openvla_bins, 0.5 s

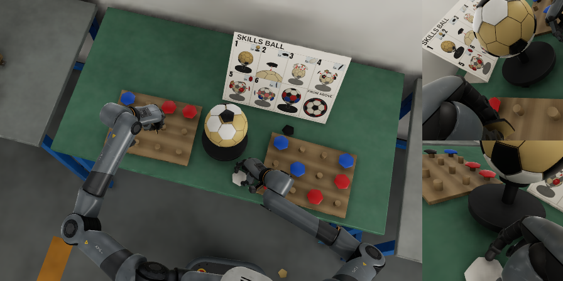R 112 134 1570, -38 45 81, -28 -89 36, 20, tips 15 21 123, 26 71 125, 6 45 64, -13 42 57. L -198 -50 1489, 1 32 95, -86 48 -16, 0, tips 17 -40 123, 24 -54 125, 6 -56 125, -14 -42 56. Base. Camera 2334, 0 -33 -95

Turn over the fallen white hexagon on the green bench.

136 135 97 128 128 128 14 128 126 129 127 130 129 128 128 129 128 128 129 158 149 128 132 152 151 1 128 128 128 128 128 128 128 128 128 128 128 128 128 128 128
